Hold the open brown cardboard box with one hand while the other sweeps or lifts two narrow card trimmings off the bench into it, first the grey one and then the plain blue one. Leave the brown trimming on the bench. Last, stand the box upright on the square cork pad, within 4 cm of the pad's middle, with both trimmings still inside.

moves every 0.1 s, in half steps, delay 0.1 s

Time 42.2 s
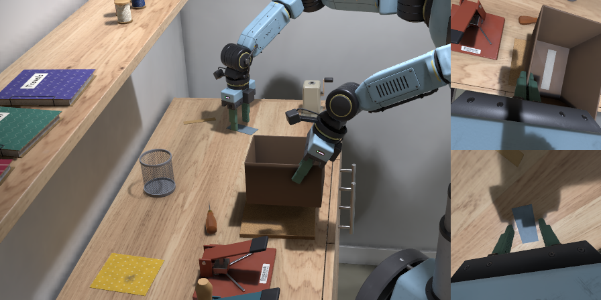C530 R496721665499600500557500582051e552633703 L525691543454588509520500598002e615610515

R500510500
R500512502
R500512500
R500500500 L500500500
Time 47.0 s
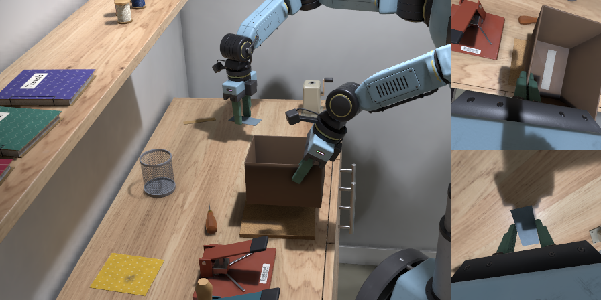C530 R499707648503600498552500586039e549631700 L525691543454588509520500598002e615610515

R510462424498490493500e473484460
R512464425497490495500e478482457
R512464427499492496500
R512464427499492494500
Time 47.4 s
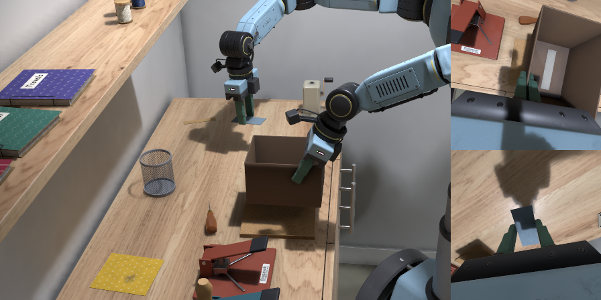C530 R502699632508600497545499589039e544628691 L525691543454588509520500598002e614610515

R510462424497492495500
R512462425497492495500
R512462427497492495500
R510462426497492495500
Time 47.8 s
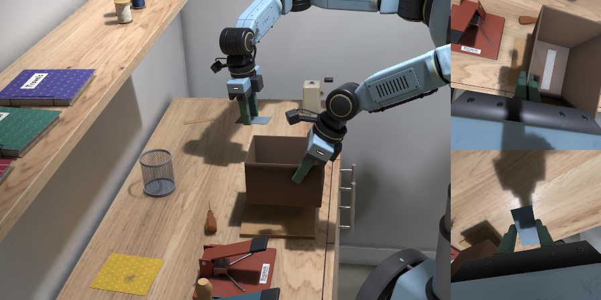C530 R504691616512599496540499592039e539625681 L525691543454588509520500598002e615610515

R512464427497492495500
R512464427497490495500
R512464425497490495500
R512462425498492493500e493480435
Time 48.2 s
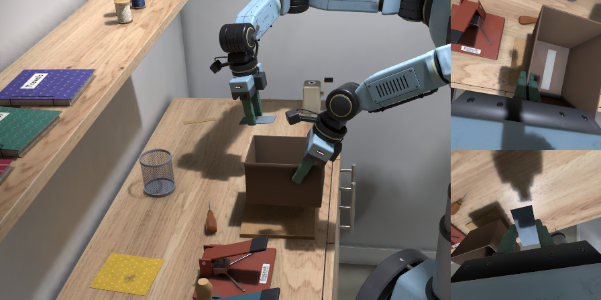C530 R507683599516599495533499594039e536623668 L525691543454588509520500598002e615610515

R512464427497492495500
R512466427499492496500
R512470427499492496500
R511478431497492495500
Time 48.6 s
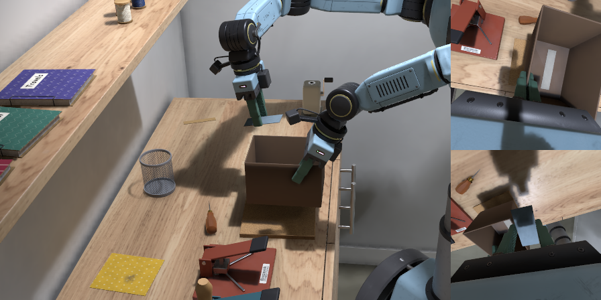C530 R510675583520598495527499596039e535619653 L525691543454588509520500598002e615610515

R509486436497492497500
R508496442499494498500
R509502447499494498500
R510512453499496498500
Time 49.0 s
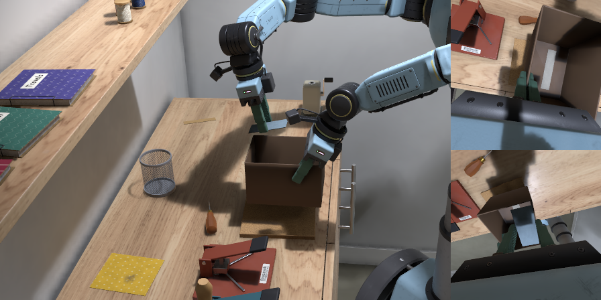C530 R512673569524597495522500598039e537619638 L525691543454588509520500598002e615610515

R508520461499496498500
R506528475
R506534485
R506536493
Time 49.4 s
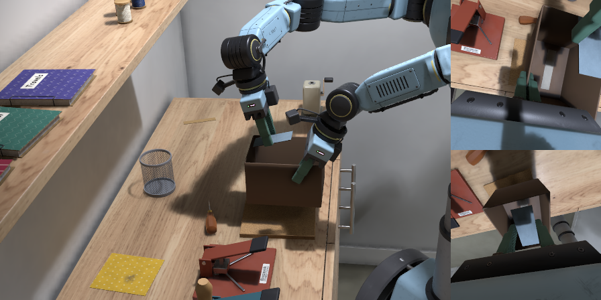C530 R514678562525597495519500598039e539622629 L525691543454588509520500598002e615610515

R505538497
R504538499
R506538499
R506536499
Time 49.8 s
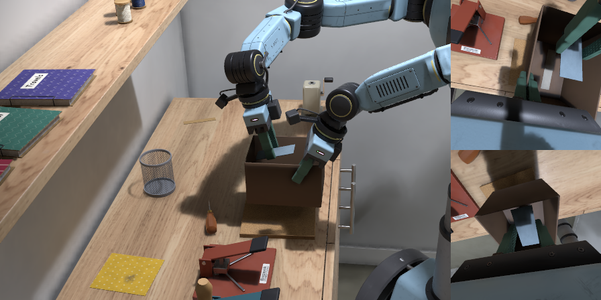C530 R515686561525597495520500598039e539626628 L525691543454588509520500598002e615610515

R504536499
R504538499
R504534499
R504526499500498500500
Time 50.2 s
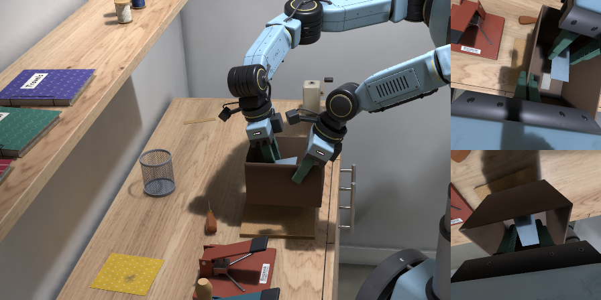C530 R516694561525597495520500598039e539630629 L525691543454588509520500598002e615610515

R504520499
hold
hold
hold
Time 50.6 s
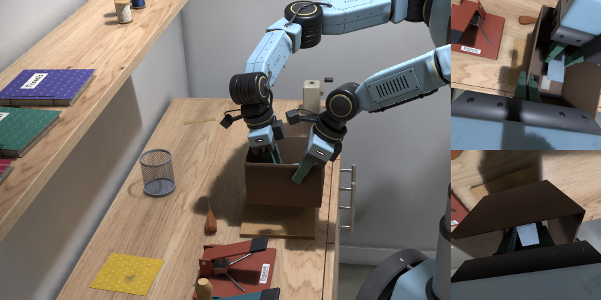C530 R517697561525597495519500598039e539632628 L525691543454588509520500598002e615610515

R500500500500500500519
hold
hold
hold
R498490501
